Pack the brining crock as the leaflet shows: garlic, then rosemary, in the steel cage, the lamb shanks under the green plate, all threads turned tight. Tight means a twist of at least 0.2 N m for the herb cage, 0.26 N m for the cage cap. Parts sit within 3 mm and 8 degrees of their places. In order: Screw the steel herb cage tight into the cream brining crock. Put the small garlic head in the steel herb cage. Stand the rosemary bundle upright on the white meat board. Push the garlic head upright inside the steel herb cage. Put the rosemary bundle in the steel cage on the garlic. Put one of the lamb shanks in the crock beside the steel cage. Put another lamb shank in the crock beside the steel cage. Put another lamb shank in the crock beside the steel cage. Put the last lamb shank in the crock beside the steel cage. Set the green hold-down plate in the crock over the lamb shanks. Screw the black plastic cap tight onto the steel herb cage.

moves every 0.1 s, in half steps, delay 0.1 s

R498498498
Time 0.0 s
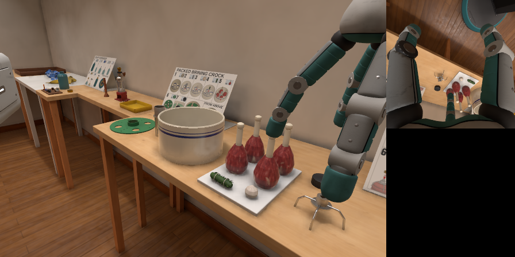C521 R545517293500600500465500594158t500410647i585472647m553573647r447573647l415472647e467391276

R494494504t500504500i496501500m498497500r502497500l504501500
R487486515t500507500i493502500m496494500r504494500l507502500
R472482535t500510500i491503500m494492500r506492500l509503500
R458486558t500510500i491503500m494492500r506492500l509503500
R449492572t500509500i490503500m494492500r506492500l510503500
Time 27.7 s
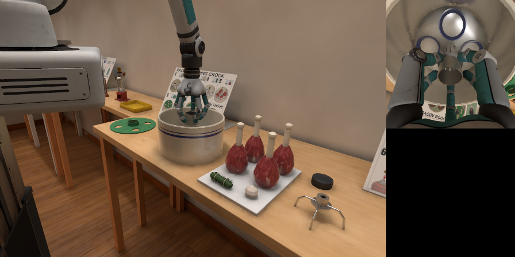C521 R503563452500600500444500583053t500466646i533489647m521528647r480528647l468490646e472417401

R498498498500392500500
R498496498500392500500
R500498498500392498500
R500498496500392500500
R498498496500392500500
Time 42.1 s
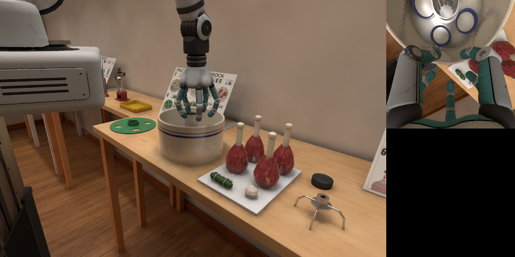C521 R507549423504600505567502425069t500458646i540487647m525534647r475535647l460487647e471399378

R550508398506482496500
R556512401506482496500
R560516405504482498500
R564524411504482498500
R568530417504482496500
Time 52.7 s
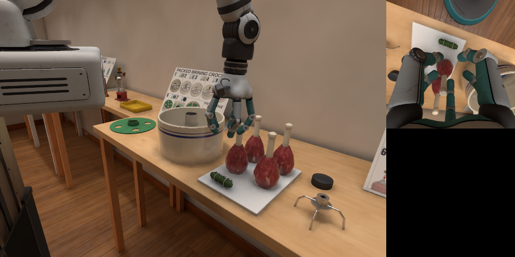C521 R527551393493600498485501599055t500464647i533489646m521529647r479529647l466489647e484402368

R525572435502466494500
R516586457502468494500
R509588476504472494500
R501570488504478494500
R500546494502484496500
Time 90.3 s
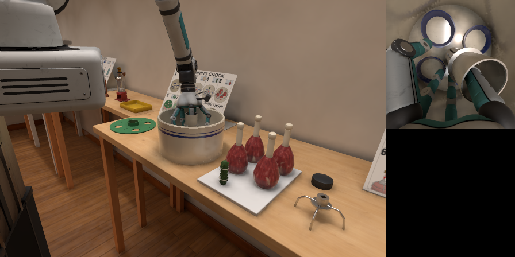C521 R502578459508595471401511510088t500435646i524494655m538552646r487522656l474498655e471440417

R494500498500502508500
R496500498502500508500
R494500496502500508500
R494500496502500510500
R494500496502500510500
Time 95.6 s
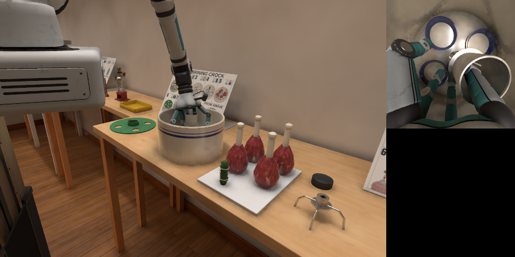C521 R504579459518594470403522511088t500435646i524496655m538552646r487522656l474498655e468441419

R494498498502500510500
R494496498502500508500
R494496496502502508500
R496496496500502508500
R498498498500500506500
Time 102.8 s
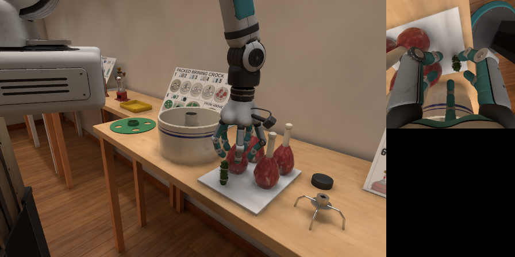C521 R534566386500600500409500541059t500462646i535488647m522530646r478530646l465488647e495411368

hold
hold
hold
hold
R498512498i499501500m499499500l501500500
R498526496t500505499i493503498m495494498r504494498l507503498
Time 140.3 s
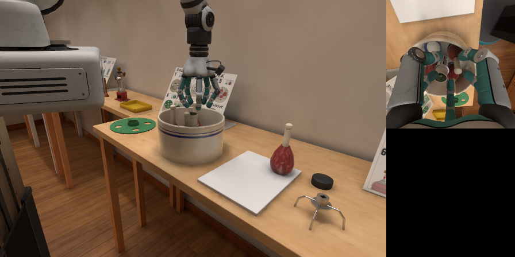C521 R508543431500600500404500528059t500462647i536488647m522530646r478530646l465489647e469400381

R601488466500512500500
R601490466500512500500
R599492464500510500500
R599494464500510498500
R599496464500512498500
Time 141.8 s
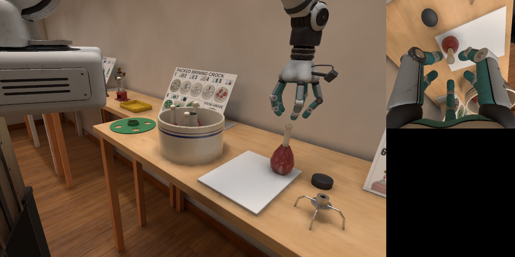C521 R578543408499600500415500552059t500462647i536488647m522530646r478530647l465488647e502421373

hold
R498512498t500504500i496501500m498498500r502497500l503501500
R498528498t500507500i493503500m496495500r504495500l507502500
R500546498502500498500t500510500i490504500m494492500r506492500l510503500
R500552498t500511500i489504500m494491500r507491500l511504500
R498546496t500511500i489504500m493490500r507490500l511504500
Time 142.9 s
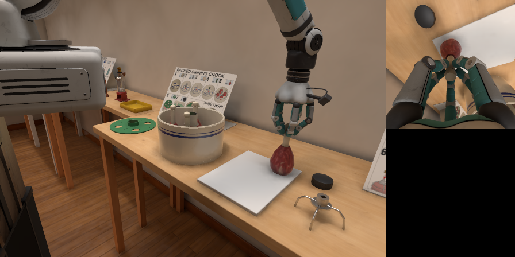C521 R578558408500600500415500552019t500482647i518494647m510514647r490514647l483495647e507429375

Rt500509495i486504492m492489492r508489492l513504492
Rt500514492i481506488m488484488r512484488l519506488
Rm489485489r511485489
Rt500512493l517506489
Rr510486490
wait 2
R498494496
hold
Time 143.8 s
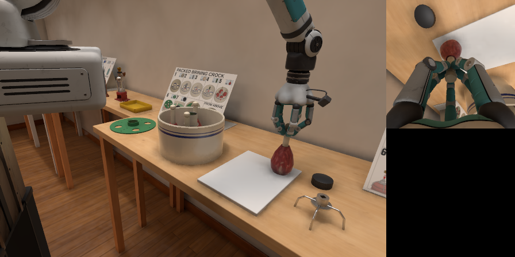C521 R578559408501600500415500552013t500486645i514495646m508512645r492511645l487496645e507429375

hold
hold
R500478498
R498456498500498500500
R494430500500492500500i482507488m490485490
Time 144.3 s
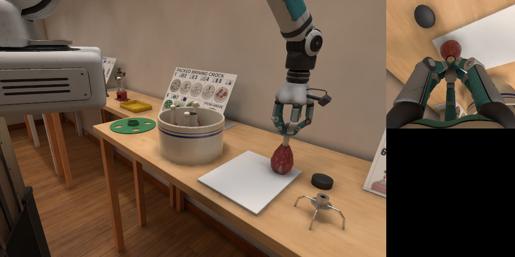C521 R578557408500600500415500552013t500486645i514495646m508512645r492511645l487496645e506428375

R486410503500484500500
R476398511500482500500
R467400519500482500500
R453410530500482500500
R444420536500480502500
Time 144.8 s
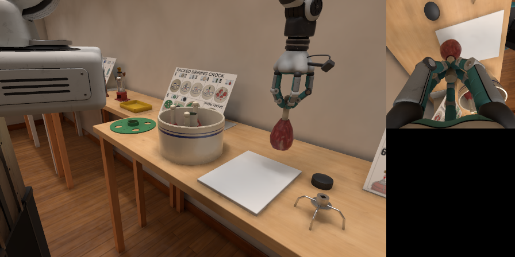C521 R573535411501600501409501541013t500486645i514495646m508512646r492511645l487496645e497415372

R432432543500480502500
R424444547500482500500
R418458552500482500500
R416468556500482502500
R416476556500482502500
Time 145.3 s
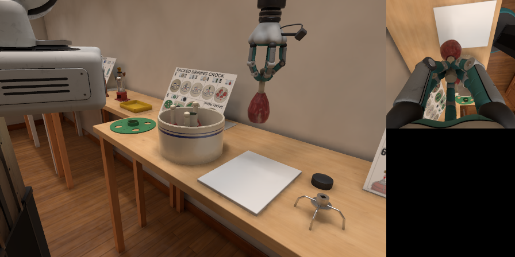C521 R555519424501600500403501524013t500486645i514495646m508512646r492511645l487496645e482403373

R414484556500482500500
R412490556500480500500
R412496556502480502500
R418506554502482502500
R428516547500484500500
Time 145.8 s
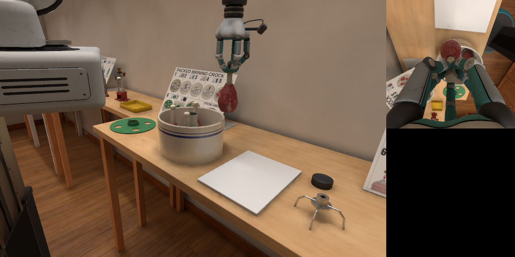C521 R534516438501600500400501508013t500486645i514495646m508512646r492511645l487496645e471399377

R449524530500488500500i483508488m491485489r509487490
R473524515502492502500
R490514502
hold
hold
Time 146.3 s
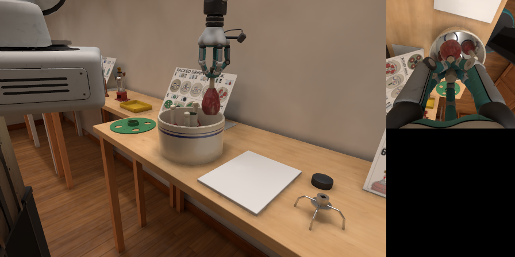C521 R521522448500600501400500497013t500486645i514496646m508512645r492511645l487496645e468400382

hold
hold
hold
R500498496
hold
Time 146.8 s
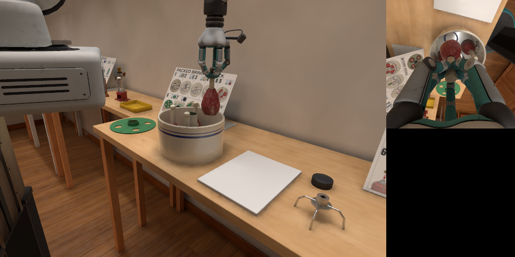C521 R521522448500600501400500497013t500486645i514496646m508512645r492511645l487496645e468400382

hold
hold
R498514498
R498536498
R500562498
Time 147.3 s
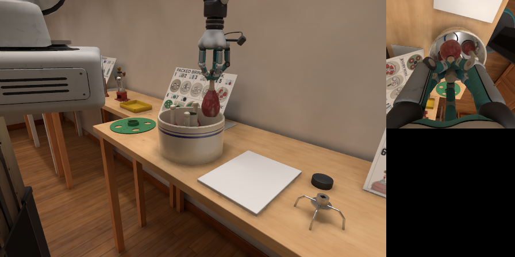C521 R521525448500600501400500497013t500486645i514496646m508512645r492511645l487496645e469401382

R500582498500500498500
R500594498
R498596496
R498584496
R498568496
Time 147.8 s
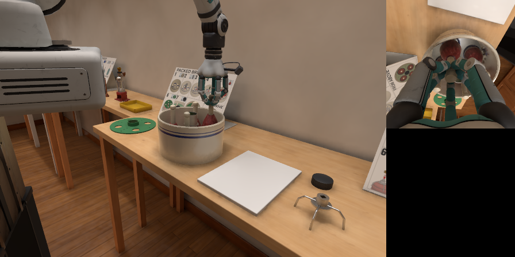C521 R521549448501600500400501497013t500486645i514496646m508512645r492511645l487496645e476410391

R500546496
R500526496
R500510498
R498500498
hold
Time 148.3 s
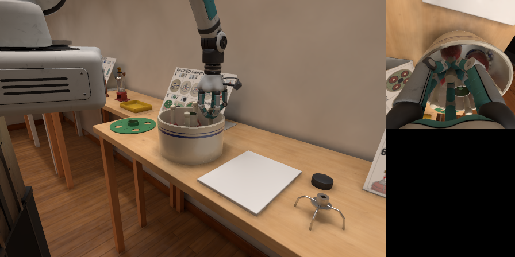C521 R521559448501600501400501497013t500486645i514496646m508512645r492511645l487496645e480417396

Ri482508488r509487491l516507489
R498498498t500509495i486506491m493488492r507490493l513505492
Rt500503499i495502498m498496498r502497498l504502498
Rt500499500i501500500m500501500r500501500l500499500
R500498496l499500500
R500498496t500499499m500500499r500500499
Ri500500499m501500499r500500499l499500499
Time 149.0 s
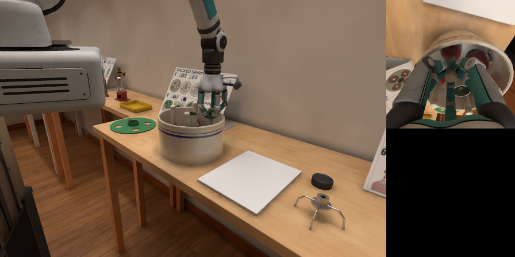C521 R521558448501600501400501497017t500484646i516495646m509514646r491513646l485495646e480417396

Rt500497500i503499500m502502500r498502500l498499500
Rt500493500i507498500m505506500r495506500l492497500
Rt500489501i510497501m507509501r493510501l490496501
Rt500492501m505507501r494508501
Rm503504501r497505501
Ri502499500
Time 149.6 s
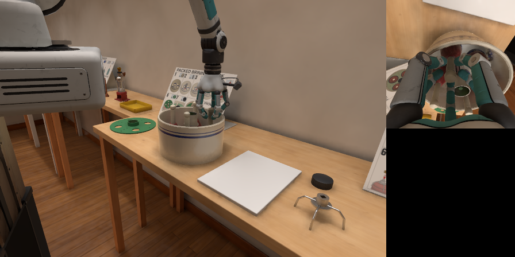C521 R521558448501600501400501497037t500474646i525492647m515521646r485521646l476492646e480417396

Rt500499500l499500500
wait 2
R498478498t500497500i503499500m502503500r498503500l497499500
R498458498t500493500i506498500m504506500r496505500l493498500
R492442500500496500500t500490500i509497500m506508500r494508500l490497500
R482438509500494500500t500489500i511496500m507509500r493509500l489497500
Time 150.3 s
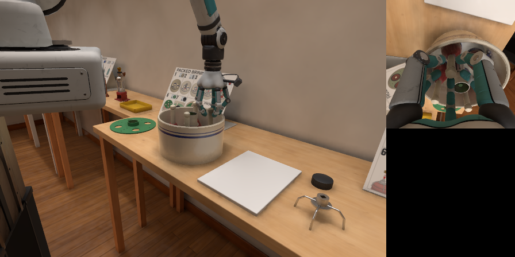C521 R521554448501600501400501497045t500469647i529491647m517524646r482525646l471491647e479415394

R457448528500490500500t500489500i511496500m507510500r493510500l489496500
R434466547498484500500t500489500i511496500m507510500r493510500l489496500
R418480558498482500500t500489500i511496500m507510500r493510500l489496500
R415488562500482502500t500489500i511496500m507509500r493509500l489496500
R413494562500480502500t500493500
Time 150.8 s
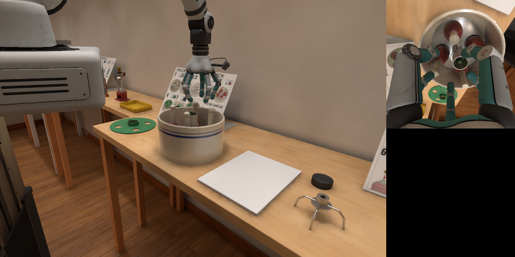C521 R510544456501600500401501487076t500453647i543486647m527537646r473537647l457486647e469409395

R415498562500480500500i505499500m503504500
R413500562500480500500
R413502562502480502500l499500500
R413504562502482502500
R415506560500482500500
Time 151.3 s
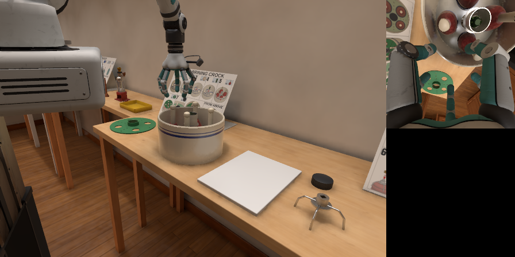C521 R485543475501600500405501467094t500445647i552483647m532545646r468544646l448483647e459412403

R413510562500480500500
R413512562502480500500
R415516562502480502500
R417518560500482502500
R417524560500482500500
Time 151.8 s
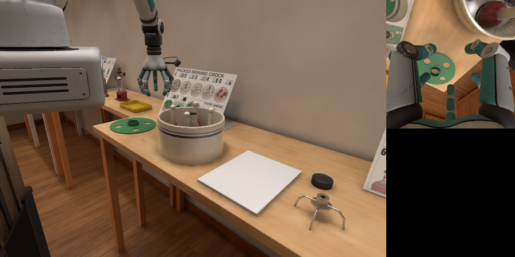C521 R462547493501600500413501451094t500445647i552483647m532545646r468544646l448483647e449421413

R417530560502480500500
R418540556502480500500
R424548553502482500500
R430560549500482502500
R440570545500480502500
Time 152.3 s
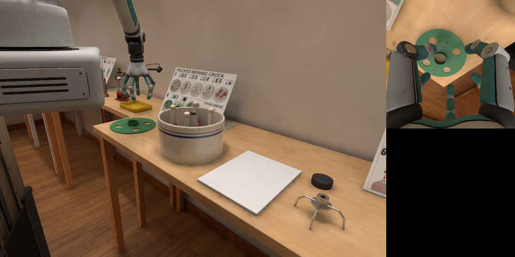C521 R440557509501600500423501436094t500445647i552483647m532545646r468544646l448483647e438437424

R455580532502480500500
R469582519502484500500
R484568509502488500500
R494546502502492502500
R498520500502496502500
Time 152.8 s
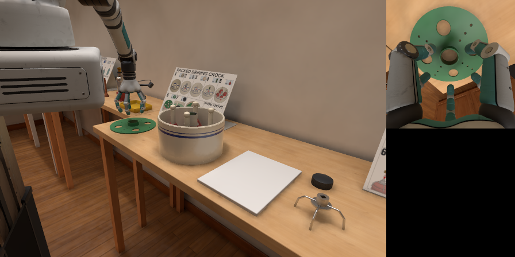C521 R429576517501600499433500426094t500445647i552483647m532545646r468544646l448483647e433461430

R500506496502498500500
hold
hold
hold
hold
R500516498t500504500i497501500m498497500r502497500l503501500
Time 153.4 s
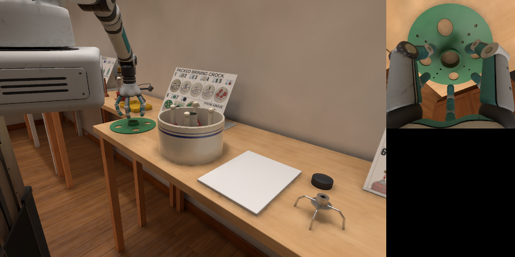C521 R429580518501600500436500424094t500445647i552483647m532545646r468544646l448483647e433463430

R500534500t500507500i493502500m496494500r504494500l507502500
R500544498t500510500i490503500m494492500r506492500l510503500
R500540498t500511500i489503500m493491500r507491500l511504500
R500532496t500511500i489504500m493491500r507491500l511504500
R500522496t500511500i489504500m493490500r507490500l511504500
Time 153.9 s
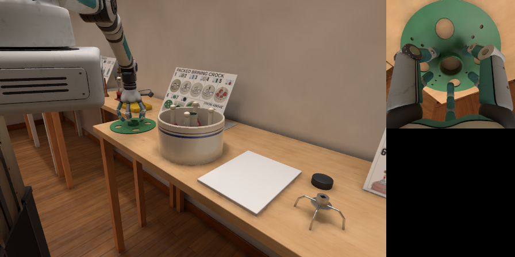C521 R429589518501600500436500424076t500455647i544486647m527537647r473537647l457486647e433472431

R500510496t500511500i489504500m493490500r507491500l511504500
Rt500505498i494502498m497495498r503495498l506502498
Rt500501500i499500500m500499500r500499500l501500500
Rt500506498i491503497m495493497r505493497l508502497
R500496498t500513496i483505494m490486494r511486494l517505494
R500496498500500502500t500518492i476508489m485480489r515480489l523508489
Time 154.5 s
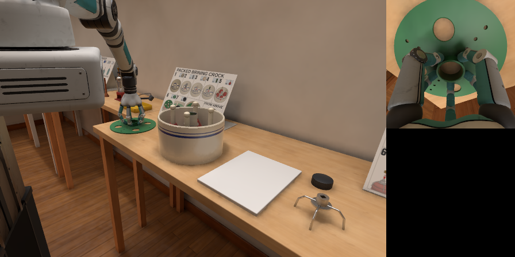C521 R429592518501600500436500424054t500466647i533489647m521528646r479528646l467489647e433475431

Rt500517493
Rm486481490r514481490l522507490
hold
hold
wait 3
R500474496500502500500
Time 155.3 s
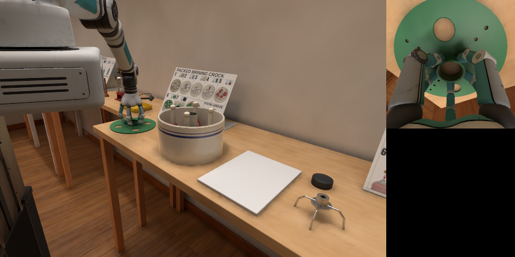C521 R429592518500600500436500424051t500468646i532490646m520528646r480527646l469490646e433475431

R502450496500504500500
R504422494502508500500
R509404486500512500500
R519390479500516500500
R531394469498516500500
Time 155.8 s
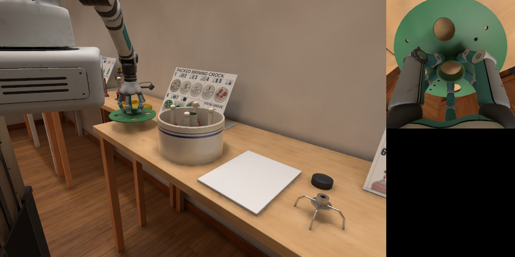C521 R430575517500600501430500428051t500468646i532490646m520528646r480527646l469490646e434460430

R542402460498516500500
R554412452498516500500
R562422443500516500500m487480490
R569434435500516500500
R575446431498516500500
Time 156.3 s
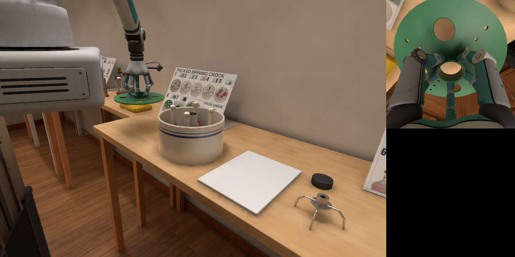C521 R444552505500600501420500440051t500468646i532490646m520528646r480527646l469490646e440432421

R579454429498516500500
R581464426498516498500
R581470426498514498500
R581478424498514500500
R583482424500516500500
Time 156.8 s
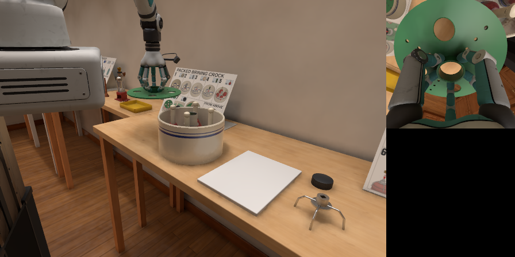C521 R463542488500600500413500451051t500468646i532490646m520528646r480527646l469490646e449415409

R583488422500516500500
R583490422498516500500l521508491
R583494422498516500500
R583498424500516498500
R579502427500516498500
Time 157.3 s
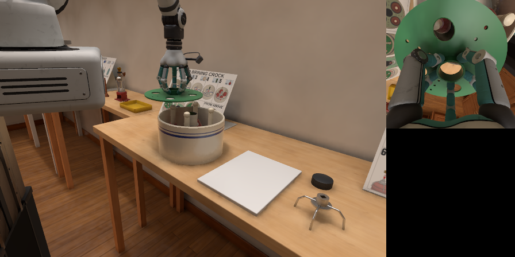C521 R488540466499600500406499466051t500468646i532490646m520528646r480527646l469490646e459407398

R573504431498514498500
R556508448498510500500
R535512466500506500500
R513508483500504498500
hold
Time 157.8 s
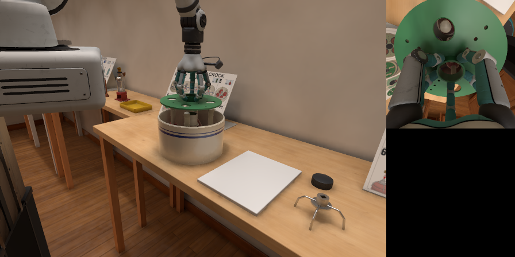C521 R503543452499600500403499475051t500468646i532490646m520528646r480527646l469490646e467406392

R498496498
Ri478509490r514481490l521507490
hold
hold
hold
R498498496
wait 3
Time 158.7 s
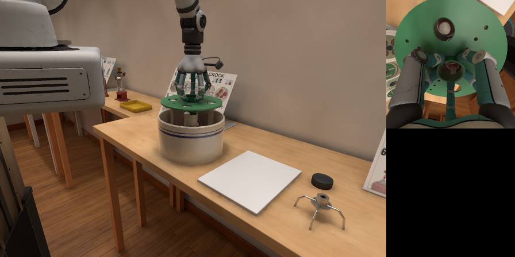C521 R503543452500600500403500476051t500468646i532490646m520528646r480527646l469490646e467406392

R498514498
R498530498
R500542498
R500544498
R498544496
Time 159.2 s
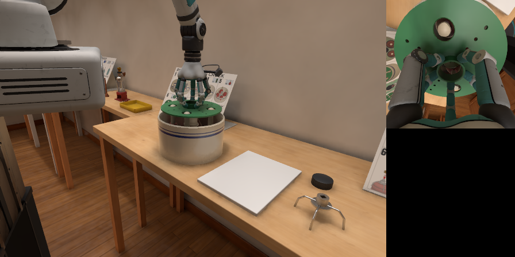C521 R503550452500600500403500476051t500468646i532490646m520528646r480527646l469490646e469409395

R498544496
R498542496
R500540498
R500530498
R498520496
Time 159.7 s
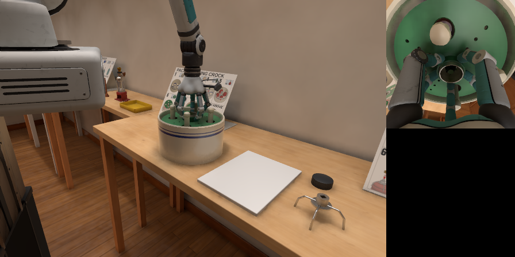C521 R503563452500600500403500476051t500468646i532490646m520528646r480527646l469490646e472416401

R498508498
hold
hold
R500496498
hold
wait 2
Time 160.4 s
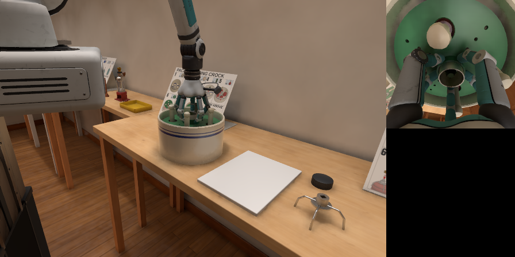C521 R503564452500600500403500476051t500468646i532490646m520528646r480527646l469490646e473418402

R498498496t500509497i486505495m492487495r509488495l513505495
R498500498t500502499i497501499m499498499r502498499l502501499
Rt500499500i501500500m500501500r500501500l499500500
hold
Rm500501500r499500500
Rt500499500i501500500r499500500l499500500
Rt500497500i503499500m502502500r498502500l497499500
Rr498503500
Rl497499500
Rm500500499
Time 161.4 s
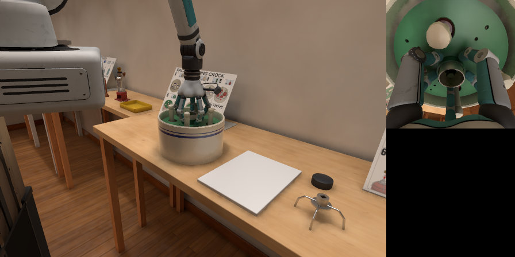C521 R503565452500600500403500476060t500463646i536489647m523531647r478531647l465489646e473418402

Ri499500500m499499500l498499500
Ri499500500r500501499l499499499
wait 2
R500484496t500497500i503499500m502502500r499503500l497498500
R500468496t500493500i506498500m504505500r496506500l492497500
R500446498t500490500i509497500m506508500r493510500l488495500
R500434496500500502500t500489500i511496500m507509500r491513500l485494500
